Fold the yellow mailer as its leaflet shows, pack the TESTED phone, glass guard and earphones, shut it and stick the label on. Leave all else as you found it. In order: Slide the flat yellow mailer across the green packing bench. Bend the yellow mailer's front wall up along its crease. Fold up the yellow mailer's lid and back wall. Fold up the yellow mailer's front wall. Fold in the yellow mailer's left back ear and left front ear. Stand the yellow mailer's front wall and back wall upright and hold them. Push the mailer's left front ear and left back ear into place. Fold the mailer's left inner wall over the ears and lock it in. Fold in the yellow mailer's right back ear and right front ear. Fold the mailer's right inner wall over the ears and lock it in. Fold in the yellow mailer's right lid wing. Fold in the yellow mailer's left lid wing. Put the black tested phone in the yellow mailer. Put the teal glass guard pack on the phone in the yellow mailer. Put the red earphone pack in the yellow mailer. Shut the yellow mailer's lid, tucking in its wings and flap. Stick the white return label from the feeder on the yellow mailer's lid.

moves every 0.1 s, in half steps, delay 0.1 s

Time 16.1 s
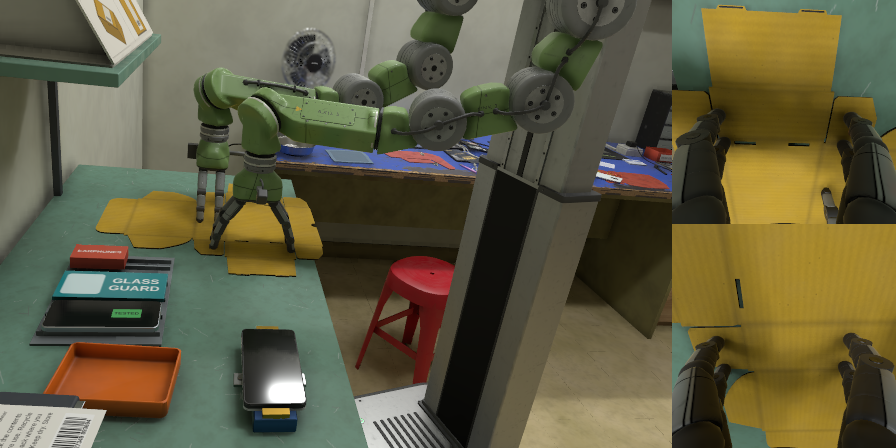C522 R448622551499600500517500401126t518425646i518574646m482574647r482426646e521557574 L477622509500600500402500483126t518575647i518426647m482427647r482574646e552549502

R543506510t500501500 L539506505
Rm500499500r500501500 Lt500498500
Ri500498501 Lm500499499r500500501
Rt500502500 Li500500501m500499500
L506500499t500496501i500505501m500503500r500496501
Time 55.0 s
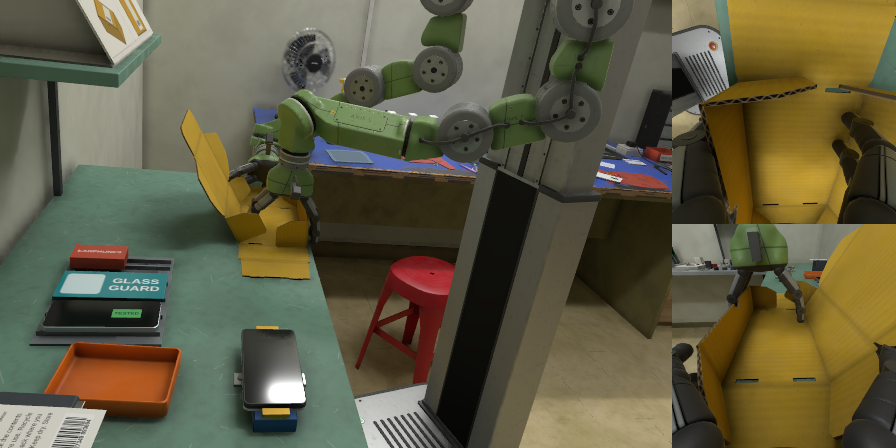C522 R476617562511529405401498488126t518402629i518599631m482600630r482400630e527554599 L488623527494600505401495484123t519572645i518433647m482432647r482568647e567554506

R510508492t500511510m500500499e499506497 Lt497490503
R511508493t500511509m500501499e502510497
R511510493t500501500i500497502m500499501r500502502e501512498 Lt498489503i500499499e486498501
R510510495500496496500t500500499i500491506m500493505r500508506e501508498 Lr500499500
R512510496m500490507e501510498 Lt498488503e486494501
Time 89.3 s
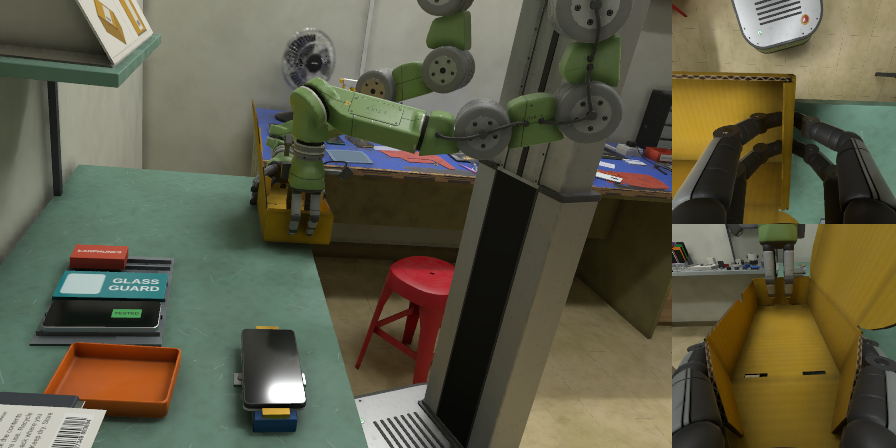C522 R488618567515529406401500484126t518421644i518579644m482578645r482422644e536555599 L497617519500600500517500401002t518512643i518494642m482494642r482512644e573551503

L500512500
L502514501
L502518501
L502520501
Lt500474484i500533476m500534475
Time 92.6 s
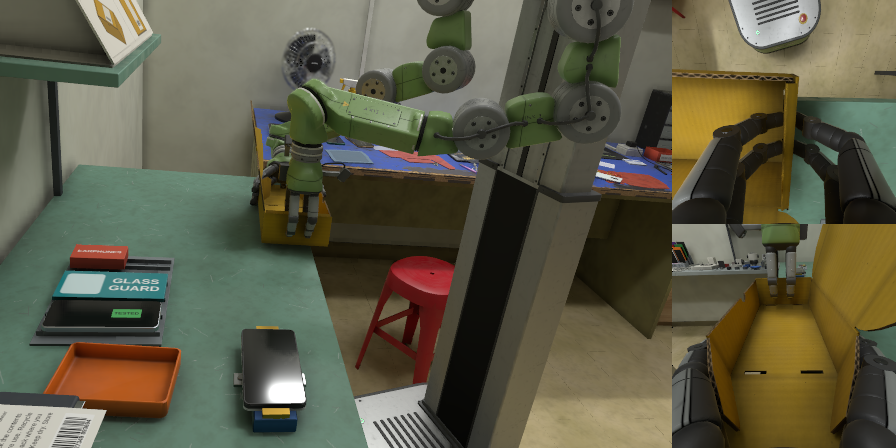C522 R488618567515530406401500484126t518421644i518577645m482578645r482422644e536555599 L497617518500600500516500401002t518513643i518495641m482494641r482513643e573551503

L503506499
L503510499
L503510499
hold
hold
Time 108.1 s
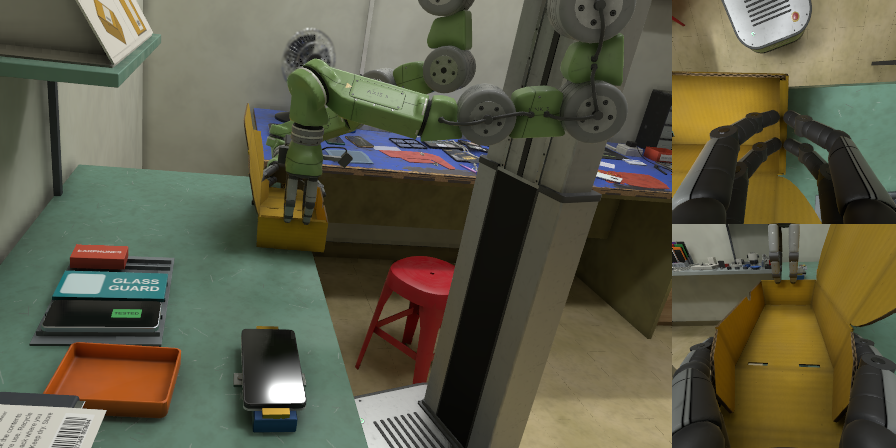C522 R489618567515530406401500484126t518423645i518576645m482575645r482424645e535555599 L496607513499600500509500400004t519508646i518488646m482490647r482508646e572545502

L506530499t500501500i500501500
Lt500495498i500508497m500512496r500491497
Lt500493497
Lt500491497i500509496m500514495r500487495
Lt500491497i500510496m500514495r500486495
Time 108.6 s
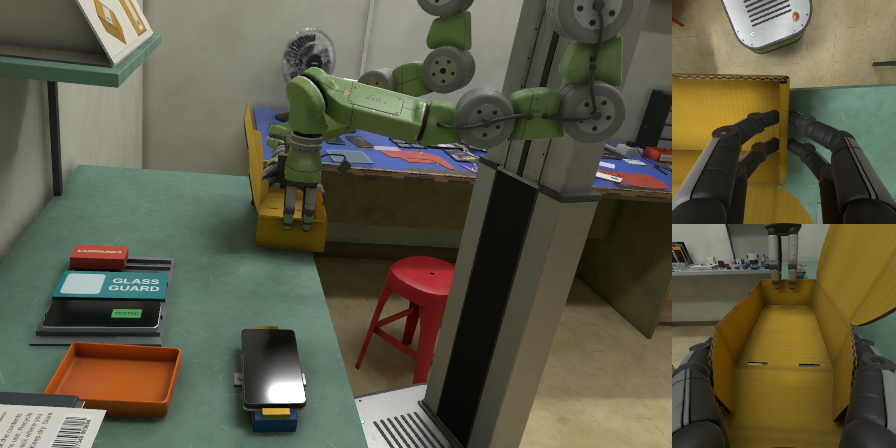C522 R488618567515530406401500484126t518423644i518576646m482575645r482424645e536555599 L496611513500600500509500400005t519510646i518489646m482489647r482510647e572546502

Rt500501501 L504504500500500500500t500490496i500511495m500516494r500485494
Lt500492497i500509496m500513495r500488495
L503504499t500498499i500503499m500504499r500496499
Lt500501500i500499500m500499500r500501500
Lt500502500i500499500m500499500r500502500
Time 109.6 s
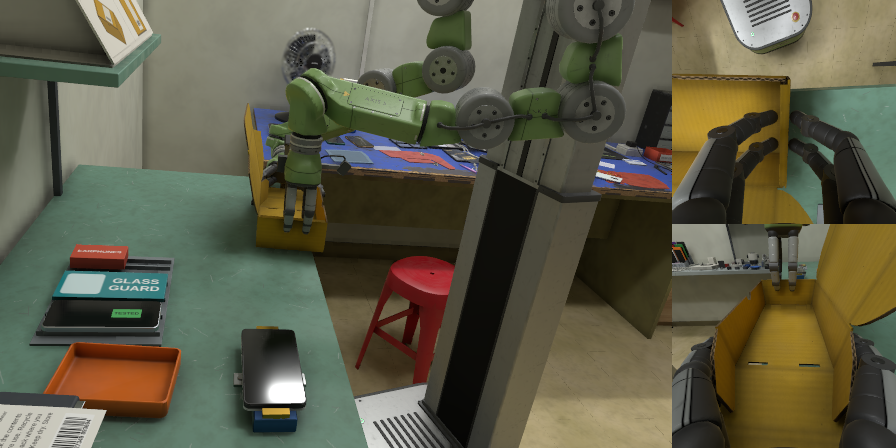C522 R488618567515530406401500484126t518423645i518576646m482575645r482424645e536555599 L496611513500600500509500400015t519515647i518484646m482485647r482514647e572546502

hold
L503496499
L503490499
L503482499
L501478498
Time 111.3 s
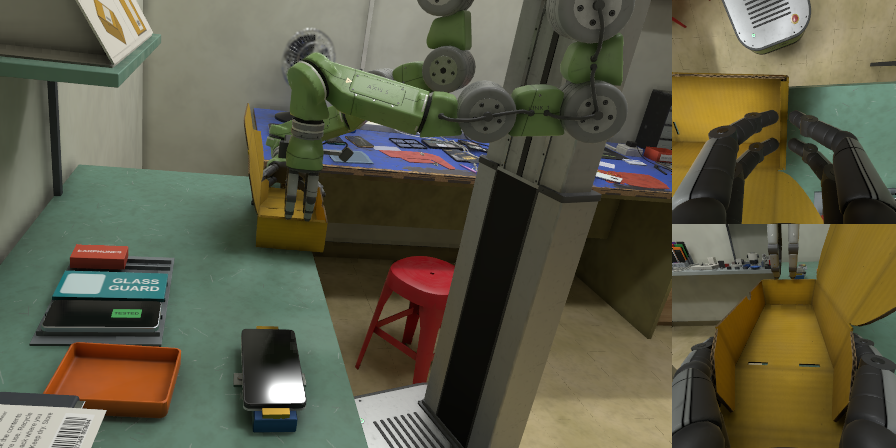C522 R488618567515530406401500484126t518423645i518576646m482575645r482424645e536555599 L496604513500600500509500400009t519512647i518487646m482487647r482512647e572543502

Lt500495500i500504500m500505500r500494500
Lt500495500i500505500m500505500r500495500
Li500505500m500505500
Li500505500
Lt500495498i500506498m500506497r500492497
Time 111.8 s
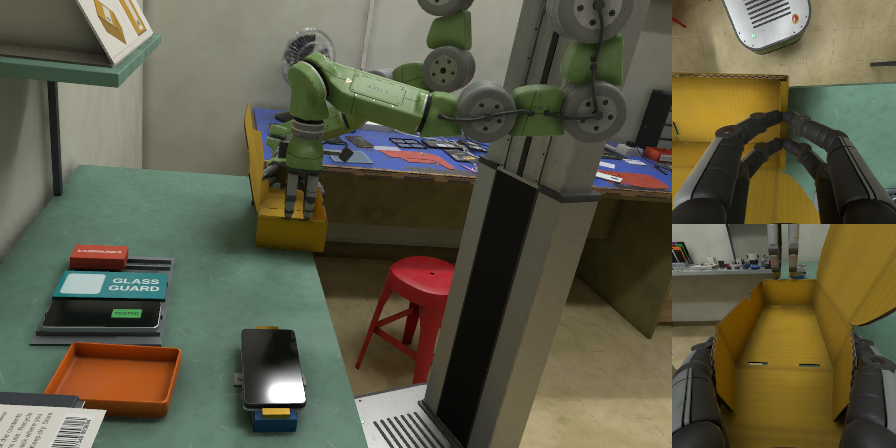C522 R488618567515530406401500484126t518423645i518576646m482575645r482424645e536555599 L496604513500600500509500400000t519505647i518492647m482493647r482507648e572543502

Lt500494497i500508496m500509496r500490495
L503500499t500496498i500504498m500505498r500494497
Li500504498r500494497
Lt500496498i500505498m500506497r500494497
Lm500506497
L502500501
Lt500497498
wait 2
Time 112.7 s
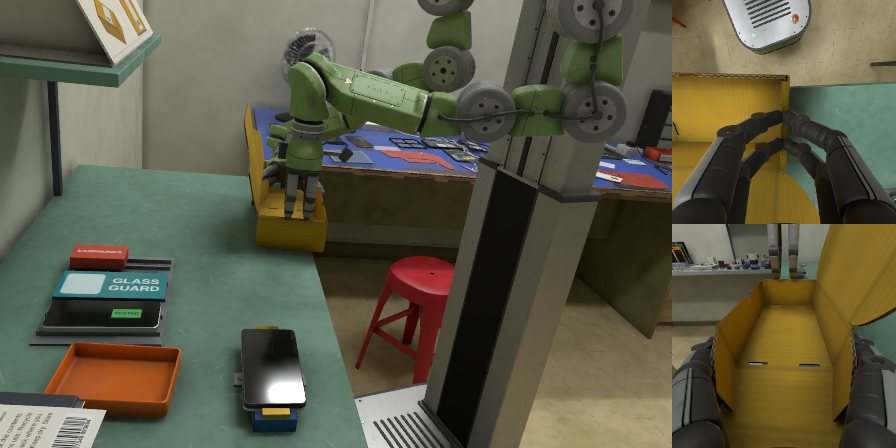C522 R488618567515530406401500484126t518423645i518576646m482575645r482424645e536555599 L496605513500600500509500400000t519505646i518492647m482493647r482506647e572543502

Li500505498m500505498
hold
L504498498r500495498
hold
Li500504498
hold
Lr500495497
Lt500497498m500504497
L501508498
L501516498m500504498r500495498
L504520498r500496498
L506524499t500494498i500508497m500508497r500491497
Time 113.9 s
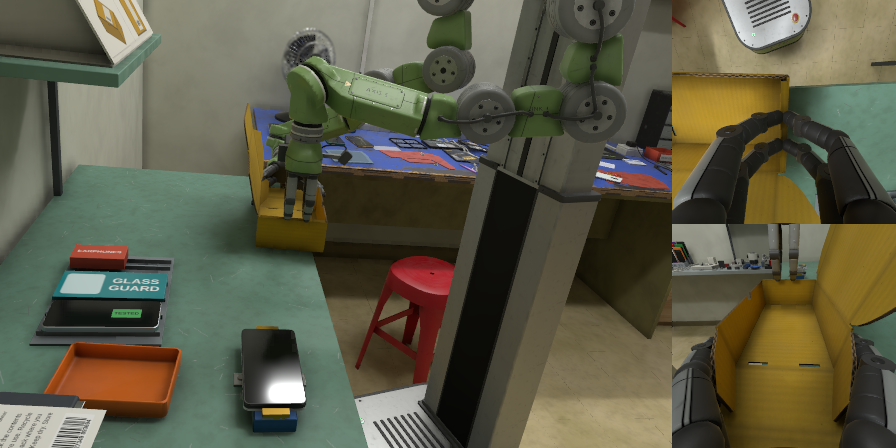C522 R488618567515530406401500484126t518423645i518576646m482575645r482424645e536555599 L496606513499600500509500400000t519505646i518492646m482493646r482505646e572544502

L506530499m500509497
L506534499t500493497i500509496m500510496r500490497
L506536499t500492497i500511496m500512495r500488496
Lt500491496i500512495m500513494r500487495
Lt500490496i500513495m500515494r500485495
Lt500490496i500515494m500516493r500484494
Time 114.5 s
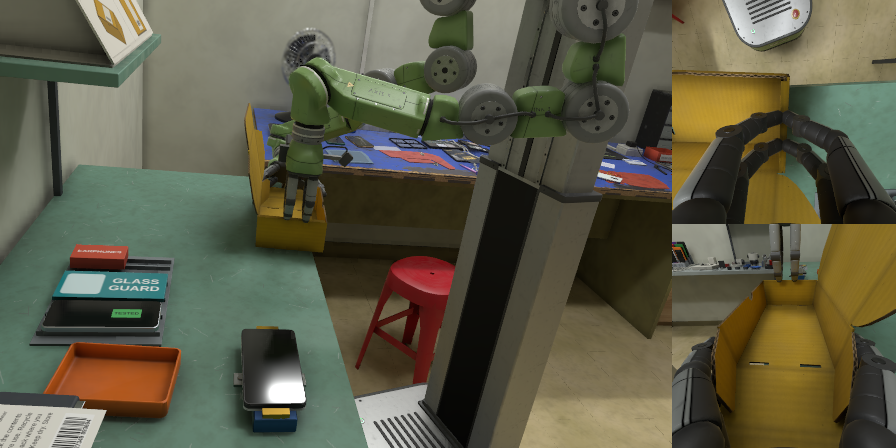C522 R489618567515530406401500484126t518423645i518576645m482575645r482424645e535555599 L495606513498600500509500400000t519503646i518492646m482493646r482505645e572544502

Lt500488495i500517493m500518492r500482493
Li500518492m500520491r500481492
Lt500487494i500519491m500521491r500480491
L506534499t500486493i500521490m500522489r500479490
L506522499i500522489m500523488r500478489
L506508499t500484492i500523489m500524488r500476488
L506494499t500484491i500524488m500526487r500475487
L506482499501506498500t500483491i500525487m500527486r500474486
L505482496500536500500t500482490i500526485m500528484r500473484
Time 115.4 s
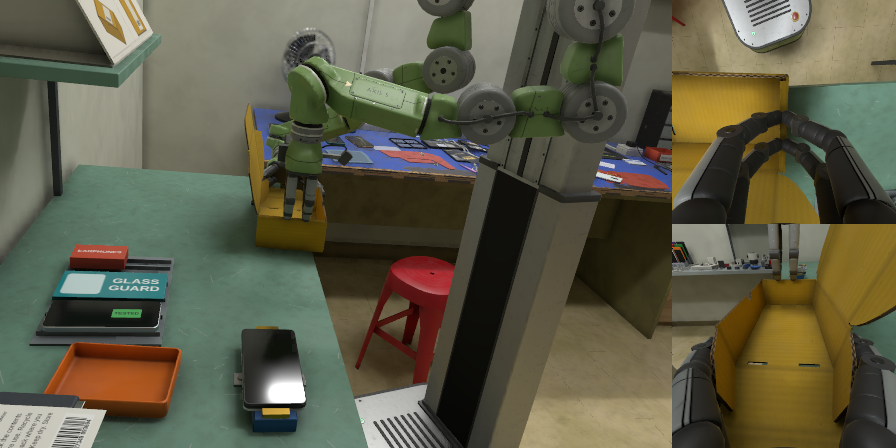C522 R488618567515530406401500484126t518423645i518575646m482575645r482424645e536555599 L496605513500600500508500400000t519503646i518493646m482494647r482504647e573544501

L503490495500566500500t500483490r500474484
L503498492500582500500
L501500491500586500500t500482489i500528484m500529483r500473483
L501502491500586500500t500481488i500529482m500530481r500471481
L501500494500586500500t500480488i500531481m500531480r500470480
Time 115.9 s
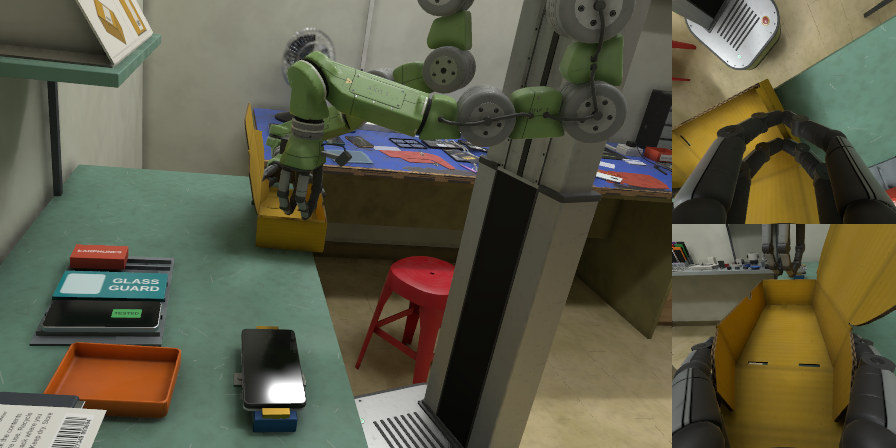C522 R488618567515530406401500484126t518423645i518575646m482575645r482424645e536555599 L496604511500600500447500415000t519503646i518493646m482494647r482504646e572546501

L501500494499584502500t500479486i500532479m500533478r500468478
L501500494499584502500t500485491i500524486m500525485r500476485
L503500492500586500500t500492495i500515493m500515492r500486492
L501500491500580500500t500499498i500504498m500505497r500496497
L501500494500550500500t500500499i500502499m500504498r500497498
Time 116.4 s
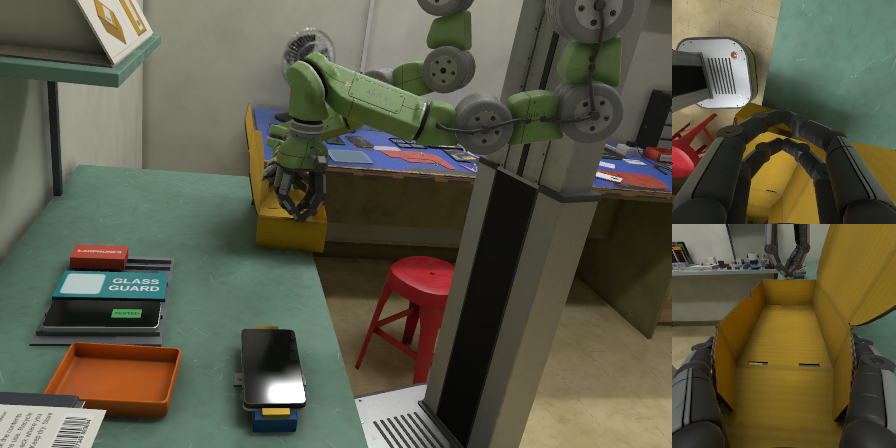C522 R488618567515530406401500484126t518423645i518575646m482575645r482424645e536555599 L495604509500600500403500477000t519504646i518493646m482494647r482504646e572549501

L501500498m500503498r500497498
L503508499
L503516499499500502500
L503520499
L503526499
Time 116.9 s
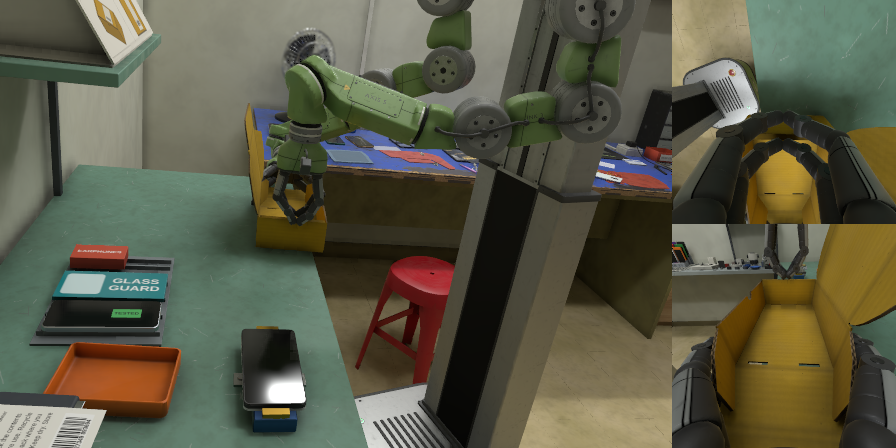C522 R488618567515530406401500484126t518423645i518575646m482575645r482424645e536555599 L495605509499600500400499492000t519505646i518492646m482492646r482505646e572550501

L504532498r500497499
L505538496
L505542496
L507546497
L507546497
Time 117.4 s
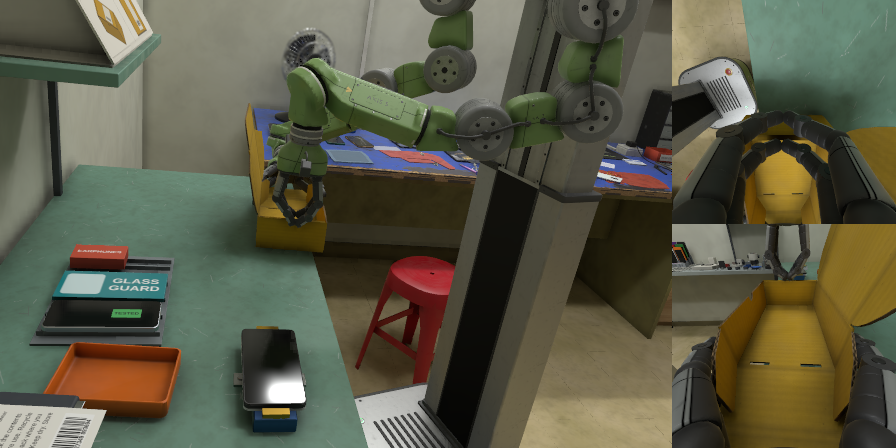C522 R489618567515530406401500484126t518423645i518577645m482575645r482424645e535555599 L495606509498600501400498493000t519505646i518492646m482491644r482504644e572551500

hold
hold
L509510501496488495500t500501500i500500499m500502502r500502502
L509478508498476496500t500513501i500489501m500490503r500514503
L508468517498462499500t500525501i500477501m500475503r500526503
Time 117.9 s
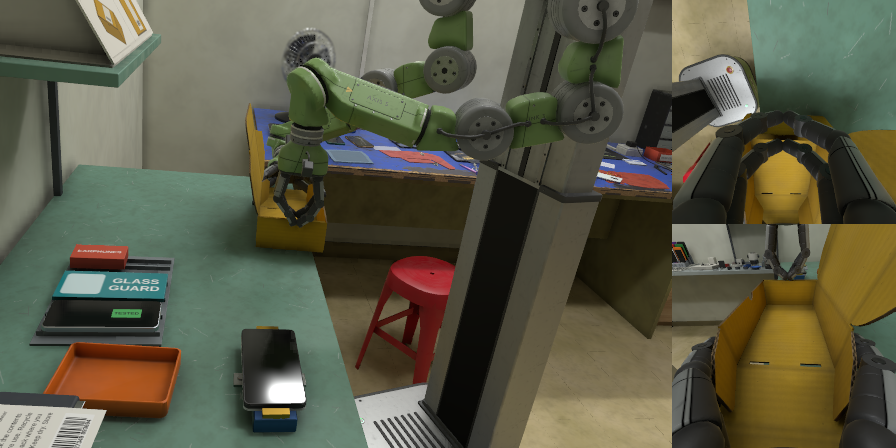C522 R489618567515530406401500484126t518423645i518576645m482575645r482424645e535555599 L495606510499600501401499487000t519506646i518492646m482492645r482506645e572551500

L509470524499450502500t500527500i500474501m500473501r500529501
L514484527500444500500i500481500m500481500r500521500
L512490526502444501500r500510499
L510494525502444501500t500502500i500497500
Rt500502501i500497501m500498501r500502501 L509496524502444501500m500499500
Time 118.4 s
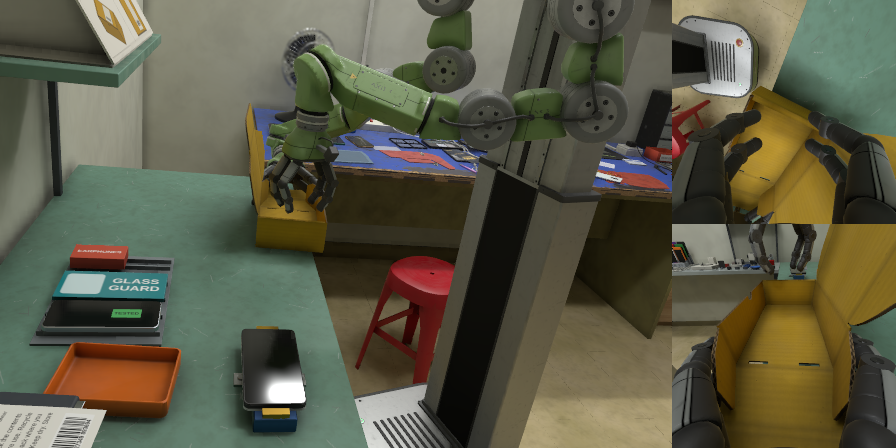C522 R489618567515530406401500484126t518423645i518575646m482575645r482424645e536555599 L497601517498600500420499440053t519535646i518466647m482465647r482535647e574546502

L507496523503446502500t500499500i500501500m500501500r500499500
L509498524503446502500
L510498525502444501500t500499500
L509496527501444503500m500501500r500499500
L508498526501444503500
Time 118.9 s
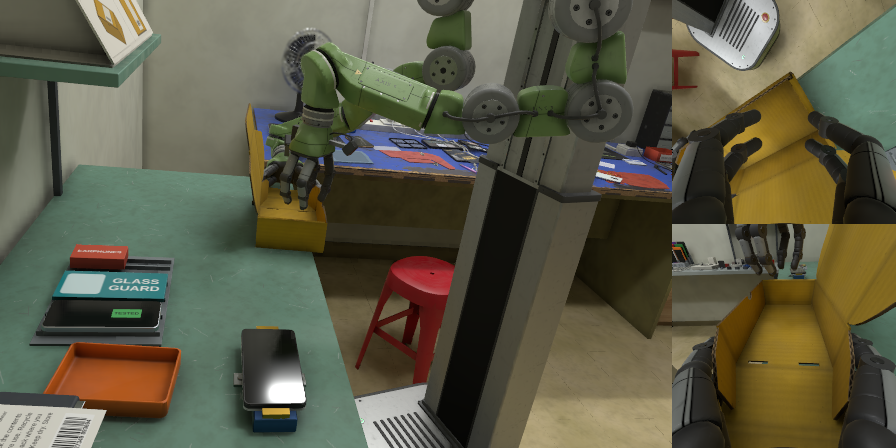C522 R488618567515530406401500484126t518424646i518574646m482573646r482426646e536555599 L499600524496600500460499408052t519534646i518466647m482466647r482534647e576544504

L506500525502446501500
L500504523503446499500
L491514523503448499500
L469542516502462497500
L450566509501480494500
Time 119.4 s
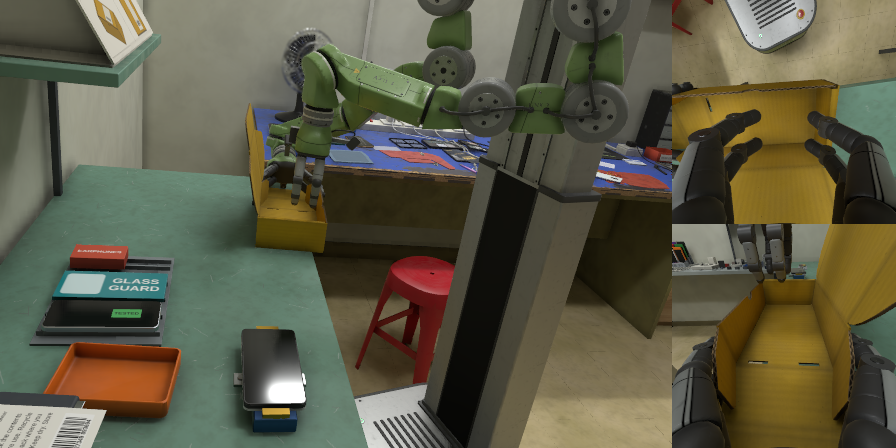C522 R488618567515530406401500484126t518424646i518574646m482573646r482426646e536555599 L496604530497600500505500400051t519533646i518466647m482466647r482534647e572542507

L450576502501492491500
L462576497501498491500
L479566496501500494500
R504498500 L489550498503502495500
R506498509500502500500 L497528498502502489500
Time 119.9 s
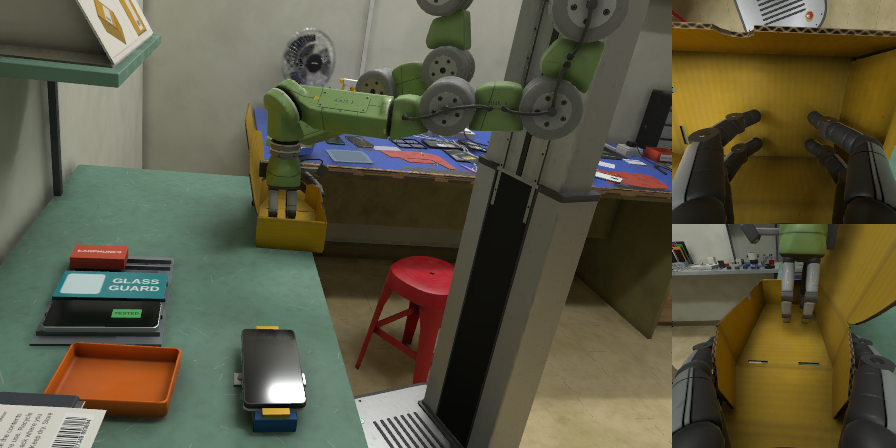C522 R488618567515530406401500484126t518424646i518574646m482573646r482426646e536555599 L486621531505600501509500400051t519533646i518466647m482467646r482534646e557544510

R505498519500506500500 L502520497502500482500
R501500524500506500500 L503522495502500478500
R500502523500506500500 L505522496502502478500m500499502r500499502
R500502523500508500500t500496498i500505498m500506498r500495498 L507522497502502482500
R499500521500508500500t500494497i500508496m500507497r500494497
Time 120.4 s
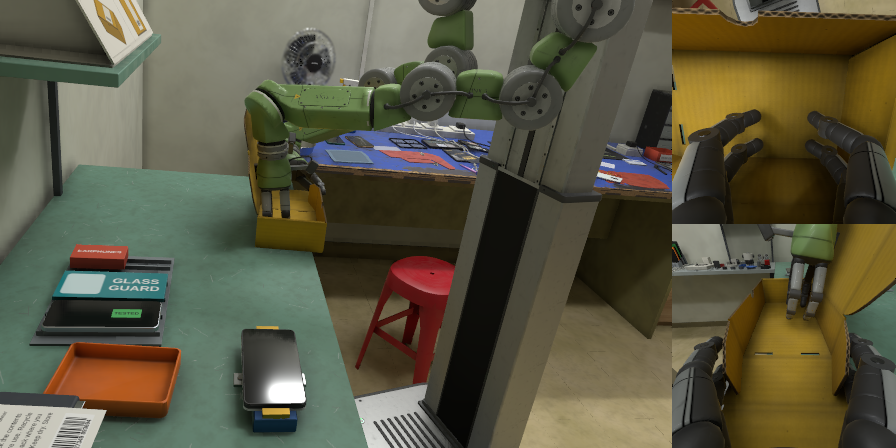C522 R489618572510530405401499489126t518425646i518574646m482574646r482425646e536554601 L486621531517599501509500400051t519533646i518466647m482468645r482534645e548539511

R500498512i500507496
Ri500503498m500503498 L510526495r500498502
Lm500498502
Lm500498503r500497503
Lm500497503
hold
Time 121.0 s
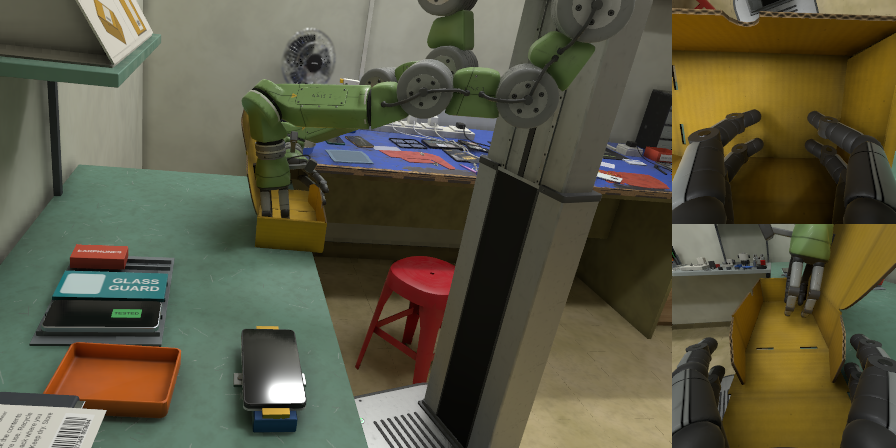C522 R489618575508530405400499492126t518419643i518581643m482580643r482420643e537554602 L486620531518598501509500400051t519533646i518466647m482468646r482534646e546538511

R497502498
R492502497
Lr500498501
hold
Lm500497502
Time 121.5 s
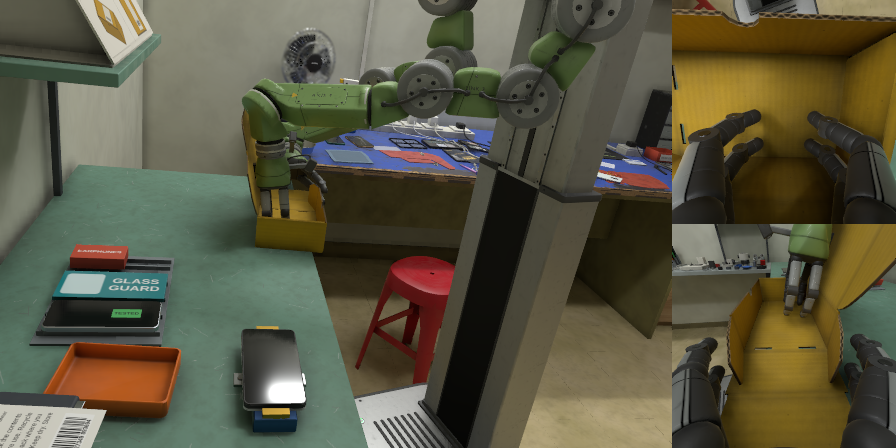C522 R489618575508530405400499491126t518419643i518581643m482580643r482420643e536554602 L486620530518598501509500400051t519533646i518466647m482468647r482533647e546538511

hold
Rt500507504i500488504m500489504r500511504 Lm500496502
Rt500508503i500485505m500486505r500514505
Rt500510504i500484505m500485505r500516505
Rt500505502i500486503m500488503r500513503 Lm500496501
Rt500505501i500486502m500491501r500510501
Rt500504500i500484502m500492500r500509500
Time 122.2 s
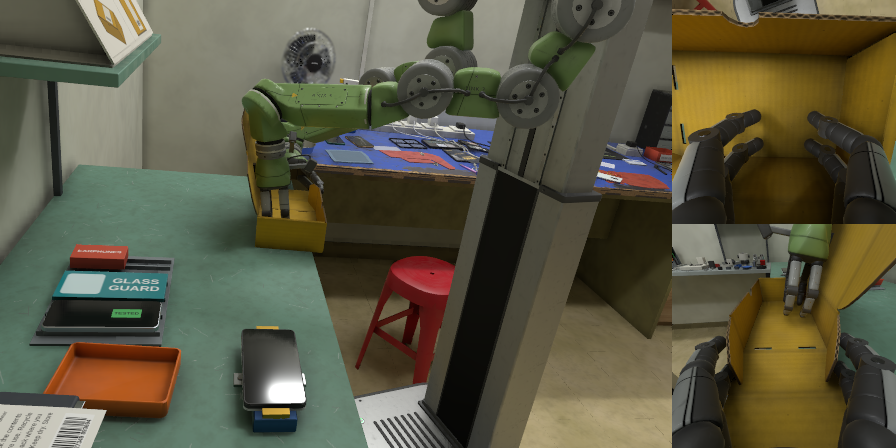C522 R488618575508530405400499492119t518429647i518564648m482564648r482436648e537554602 L486620530518598501509500400051t519533646i518466647m482467647r482533647e546538511

Rt500505501i500483502m500493500r500510501 Lr500498501
Rt500508501i500482502m500493500r500511501 Lm500496502
Rt500509500i500484500m500493499r500513500
Rt500508500m500493499
Rt500509499m500494498r500509499
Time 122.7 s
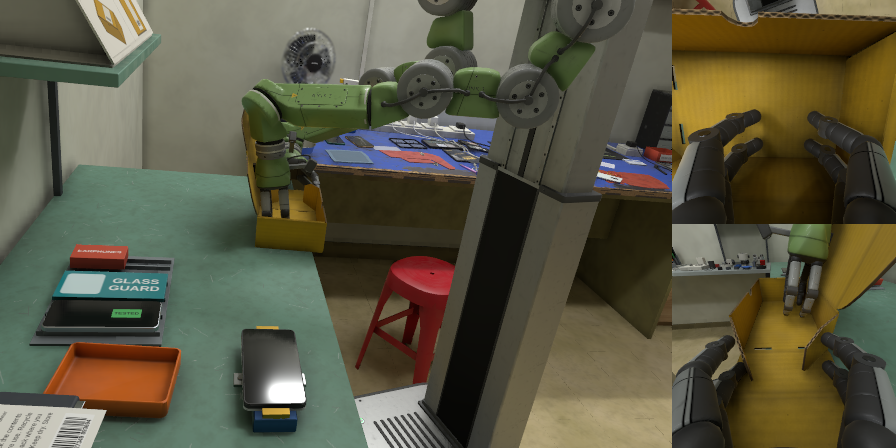C522 R488618575508530405400499492094t518439648i518548650m482554648r482447649e537554602 L486620530518598501509500400051t519533646i518466647m482467646r482533647e546538511

Lr500499501
hold
Rt500511499m500498500r500501499
Rt500515498r500501498 Lm500495502
Rt500517497r500501497
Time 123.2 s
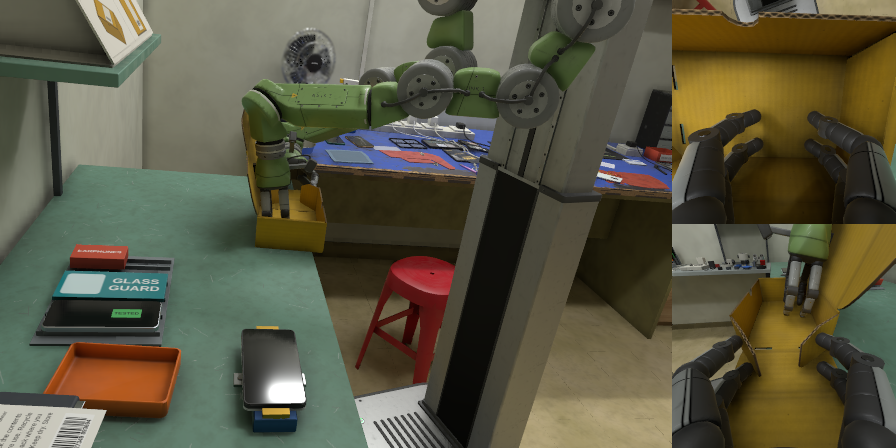C522 R489618575508530405400499492081t518447647i518544649m482547646r482454648e537554602 L486620530518598501509500400051t519533646i518466647m482467646r482533646e546538511

Rt501519496r500500499 Lr500498501
Rt501517496
Rt501510498r500499501
Rt500498502
Rt499483505
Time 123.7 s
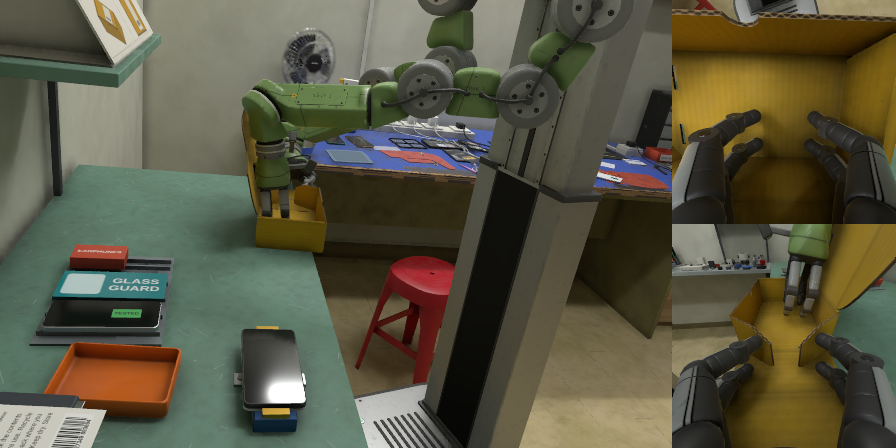C522 R488618575508530405400499492057t519471643i518543649m482546647r482454646e536554602 L486620530518598502509500400051t519533646i518466647m482467646r482533646e546539511

Lm500494502
hold
hold
hold
hold
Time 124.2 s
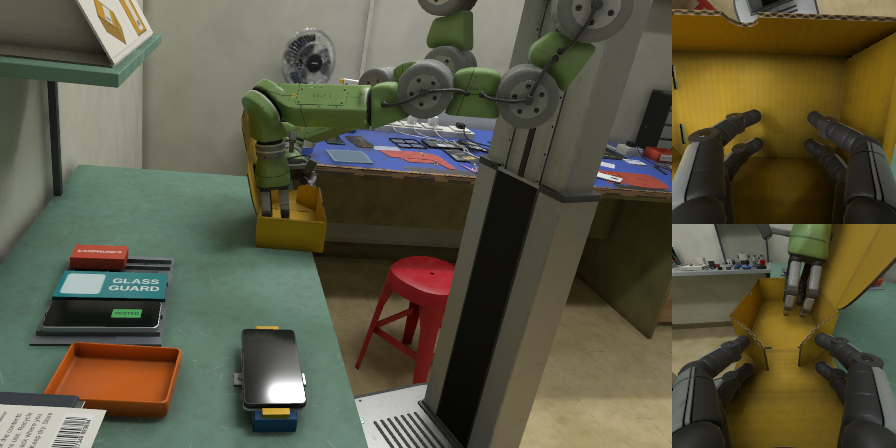C522 R488618575508530405400499492073t518454648i518543649m482546647r482454646e536554602 L486620530518598502509500400051t519533646i518466647m482467646r482533646e546539511

R498502487
R499502478e510508487
R498500473e514510485
R499500471e514512485
R497500470e514510485
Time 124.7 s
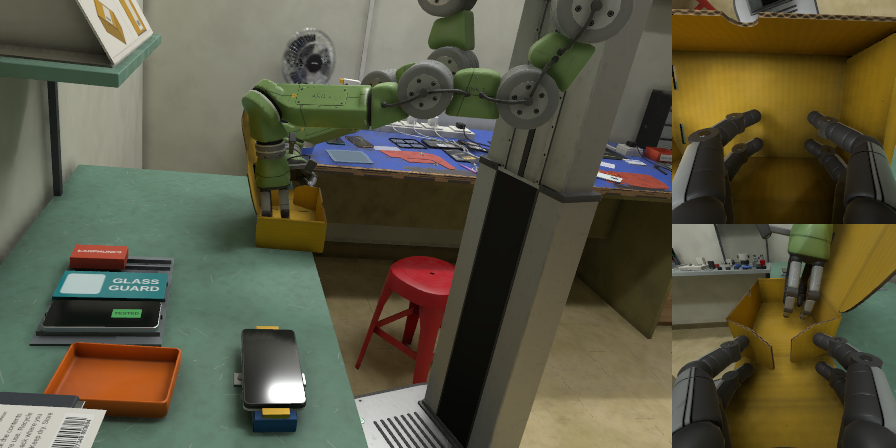C522 R488618572508530405400499491071t518454648i518540649m482546647r482454646e538555600 L486620530518598501509500400051t519533646i518466647m482467646r482533646e546539511

R497502470t501503498
R498502468t501504497 Lm500493502
R501502468t501506497
R502500466 Lm500493503
R502500466t500500501
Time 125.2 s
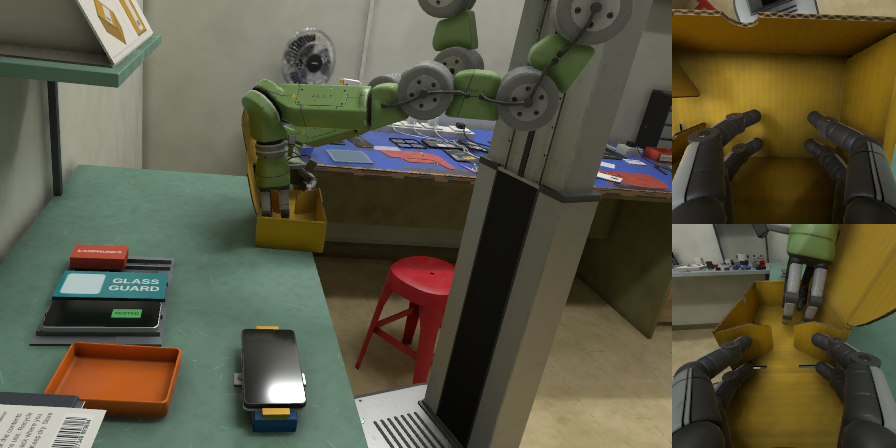C522 R489618564508530405400499491064t519459645i518539649m482546647r482454646e542557596 L486620530518598502509500400051t519533646i518466647m482467646r482533646e546539511

R501500468t499496503
R500502469
R498502468t499494502
R499502467m500505500r500497501 Lm500492502
R500502477t500499500m500508499r500495501
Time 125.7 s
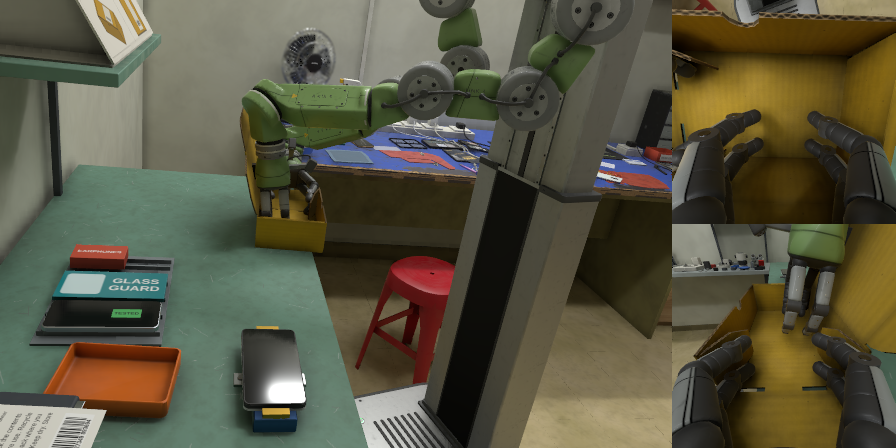C522 R489618557508530405400499492069t518455647i518540649m482542647r482456646e545558593 L486620531518598502509500400051t519533646i518466647m482468647r482534646e546539511

Rt500501499m500513499r500493501
Rt501503498m500516498r500492500
R496500500t501504498m500518498r500491499 Lm500492502
R494498525502500501500
R492496554504500500500
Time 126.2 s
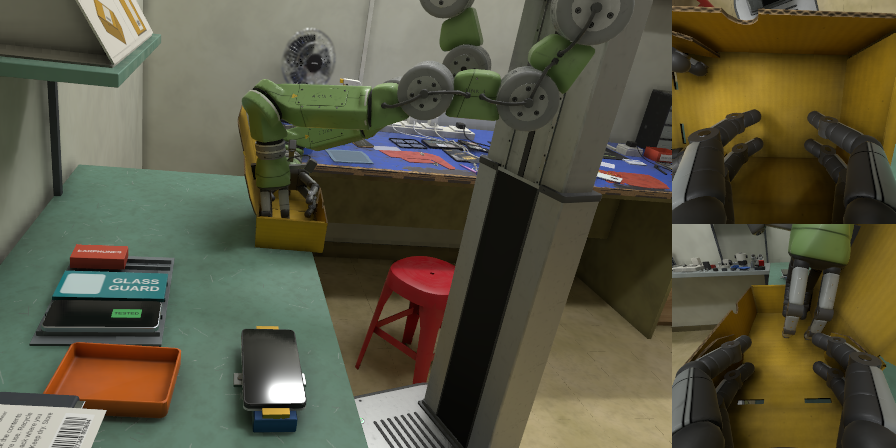C522 R490618555508530405400500491067t519457646i518540649m482543647r482455648e545558593 L486620530518598502509500400051t519533646i518466647m482467647r482533646e546539511

R490494574504500500500t500497501m500501500r500499499 Lr500499502
R489494575504500500500m500497499r500501498
R491494575509496505500m500490500r500504499
R493490569512492515500m500495500r500502500 Lr500500502
R493484550518484528500m500499500
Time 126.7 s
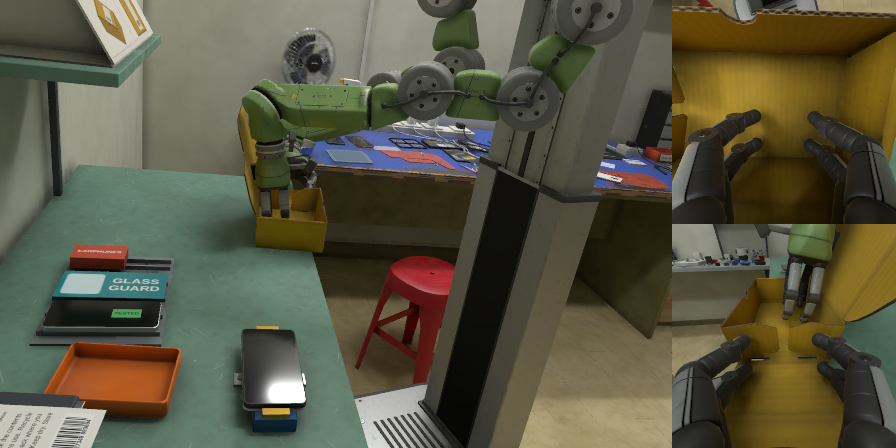C522 R488617572508534406400498491068t519455646i518540649m482547646r482454646e540555599 L486620530518598502509500400051t519533646i518466647m482467647r482532647e546539511

R494484532523480535500
R496490514516484524500
R498496503506494509500
hold
Lr500501501
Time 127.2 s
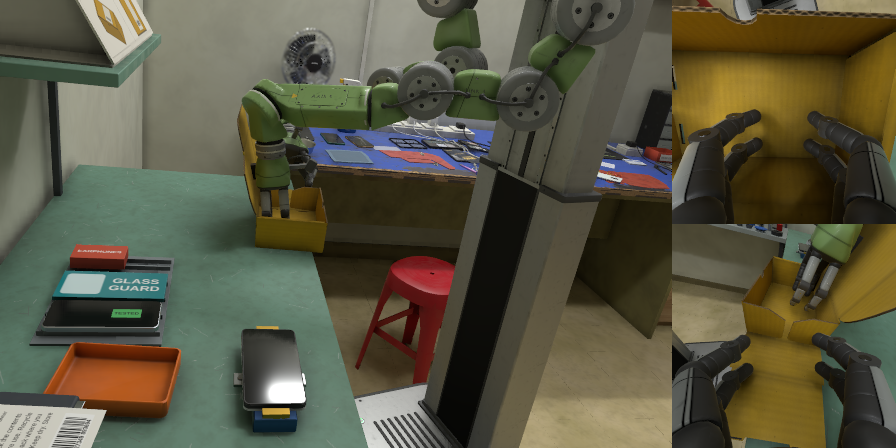C522 R487614580510548413405480478069t519455646i518540649m482545646r482454646e541553599 L486620530518598501509500400051t519533646i518466647m482467647r482532647e546539511

hold
Lm500493502
hold
R497502498500498500500 L509528496501500494500 B500501498
R495502497 B500503496
R492500497500498500500 L509528496500498493500 B501505494
R490500496500496500500 L508528495r500500502 B501506492
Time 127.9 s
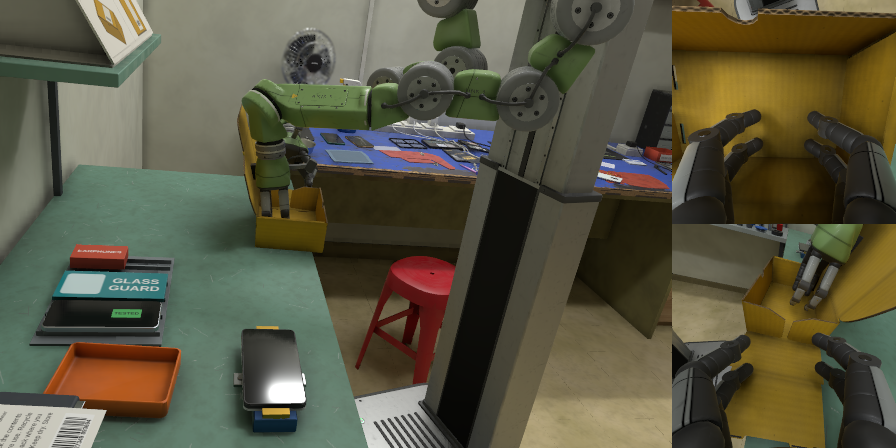C522 R488614580510548413405480478069t519455646i518540649m482545646r482454646e541553599 L486620530518598502509500400051t519533646i518466647m482467646r482533646e546539511

R487500494 L509528494501496494500 B501507489
R485502493501496498500 L507528493500496496500 B500509487
R485502493501494498500 L506528494500496496500 B501510486
R484500495500492500500 L507526493501494494500 B501511484
R482500496500492500500 L507528493501494494500 B501512483
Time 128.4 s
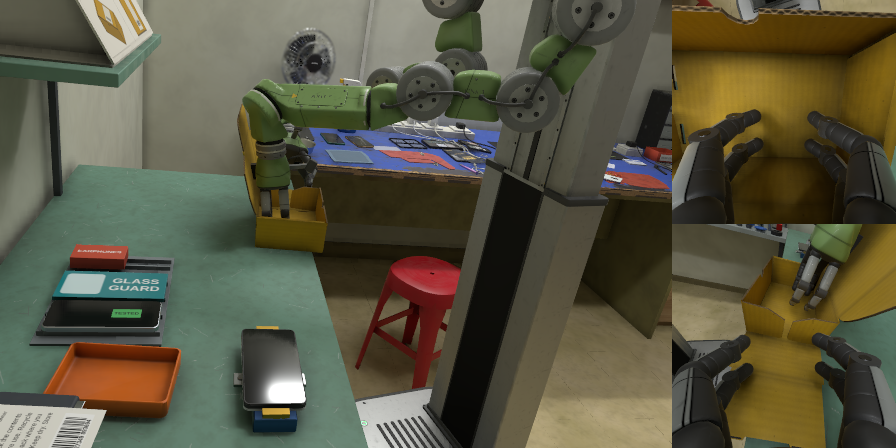C522 R487614580510548413405480478069t519455646i518540649m482545646r482454646e541553598 L486620531517599501509500400051t519533646i518466647m482468646r482533647e546539509

R480502495500494500500 L505528491501494494500m500491503 B501513481
R481500493502492501500 L505528491501492494500 B502514480
R479500492502492501500 L505528491501492494500 B502515478
R476502492500492500500 L505528491500492493500 B501516478
R475502491500492500500 L504528490500492493500m500490502 B501516477
